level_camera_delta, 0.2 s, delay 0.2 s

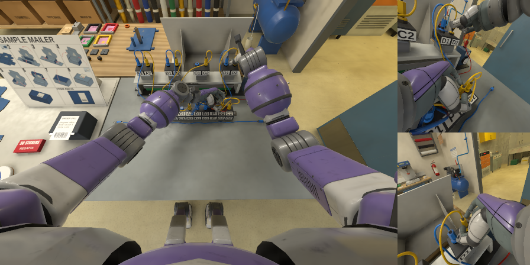R 165 390 571, -42 67 61, 81 -2 58, 11, tips 17 28 107, 17 66 108, 6 43 73, -10 41 66. L 118 499 392, 72 56 -41, -48 -3 -88, 12, tips 17 -28 106, 17 -66 107, 6 -44 74, -10 -40 66. Base. Head 0 63. Camera 560, 0 89 45, 100 0 0

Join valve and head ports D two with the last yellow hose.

R499486499499500501493t500505500i501495500m500500501r500500500 L498487501508499510495t500496500i500504501m500500500r500499501 E500499
